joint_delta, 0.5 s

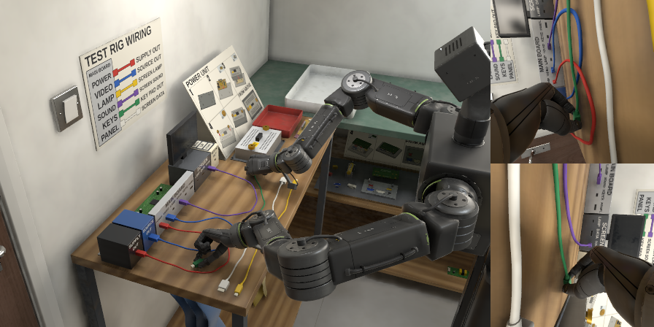R joints 95 33 -124 100 18 -67 55, 625 -190 10, 45 -62 -64, 84 53 7, 3, tips 11 27 105, 13 50 106, 6 36 62, -9 34 55, -18 33 50. L joints 87 47 -113 106 11 -66 45, 606 247 10, 44 63 -64, -85 53 -7, 3, tips 11 -27 105, 13 -49 107, 5 -36 62, -8 -34 55, -18 -33 50. Torso joints 633. Base. Camera 183 1037 851, 30 -79 -53, -93 -36 1

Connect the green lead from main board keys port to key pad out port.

R527516505522516511475497t502506498i501494498m500500495r500500497l501500497 L524516506522521513471497t502487496i502513495m500500495r500500497l501500497 B500500500
